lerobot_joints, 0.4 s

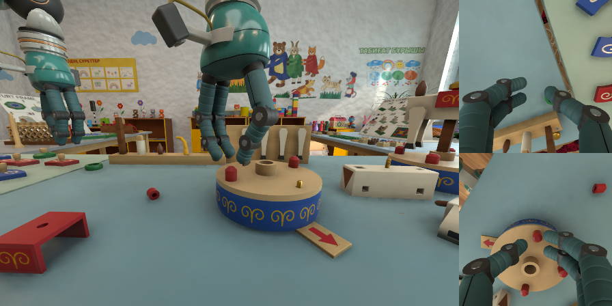R joints 137 41 -82 114 106 -83 52, 382 29 89, 0 0 -100, 65 76 0, 20, tips 0 -19 146, 12 18 146, -12 18 147. L joints 140 103 -104 111 -76 84 103, 470 382 93, 1 0 -100, 36 93 0, 23, tips 0 20 146, 12 -19 146, -12 -19 147. Torso joints 298. Base. Head 6 12. Camera 178 10 128, 97 11 -21, 11 -99 0
{"right_j1.pos": 136.7, "right_j2.pos": 41.4, "right_j3.pos": -82.3, "right_j4.pos": 114.0, "right_j5.pos": 105.6, "right_j6.pos": -82.6, "right_j7.pos": 51.8, "right_grip.pos": 16, "right_thumb_x.pos": 0.0, "right_thumb_y.pos": -19.1, "right_thumb_z.pos": 145.7, "right_index_x.pos": 11.5, "right_index_y.pos": 18.0, "right_index_z.pos": 146.4, "right_middle_x.pos": -11.5, "right_middle_y.pos": 17.9, "right_middle_z.pos": 146.5, "left_j1.pos": 139.9, "left_j2.pos": 102.5, "left_j3.pos": -104.4, "left_j4.pos": 110.9, "left_j5.pos": -75.5, "left_j6.pos": 84.4, "left_j7.pos": 103.1, "left_grip.pos": 18, "left_thumb_x.pos": 0.0, "left_thumb_y.pos": 20.4, "left_thumb_z.pos": 145.7, "left_index_x.pos": 11.5, "left_index_y.pos": -19.3, "left_index_z.pos": 146.4, "left_middle_x.pos": -11.5, "left_middle_y.pos": -19.3, "left_middle_z.pos": 146.7, "t1.pos": 298.1, "forward.pos": 0.0, "left.pos": 0.0, "turn_left.pos": 0.0, "pan.pos": 6.3, "tilt.pos": 12.0}

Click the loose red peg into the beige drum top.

{"right_j1.pos": 136.8, "right_j2.pos": 42.8, "right_j3.pos": -81.3, "right_j4.pos": 114.1, "right_j5.pos": 106.1, "right_j6.pos": -83.7, "right_j7.pos": 47.8, "right_grip.pos": 18, "right_thumb_x.pos": 0.0, "right_thumb_y.pos": -21.1, "right_thumb_z.pos": 145.6, "right_index_x.pos": 11.5, "right_index_y.pos": 19.1, "right_index_z.pos": 146.4, "right_middle_x.pos": -11.5, "right_middle_y.pos": 19.9, "right_middle_z.pos": 146.5, "left_j1.pos": 138.9, "left_j2.pos": 101.1, "left_j3.pos": -102.8, "left_j4.pos": 114.1, "left_j5.pos": -75.3, "left_j6.pos": 83.9, "left_j7.pos": 92.8, "left_grip.pos": 18, "left_thumb_x.pos": 0.0, "left_thumb_y.pos": 19.8, "left_thumb_z.pos": 145.6, "left_index_x.pos": 11.5, "left_index_y.pos": -18.9, "left_index_z.pos": 147.2, "left_middle_x.pos": -11.5, "left_middle_y.pos": -20.0, "left_middle_z.pos": 146.7, "t1.pos": 298.1, "forward.pos": 0.0, "left.pos": 0.0, "turn_left.pos": 0.0, "pan.pos": 6.3, "tilt.pos": 12.0}
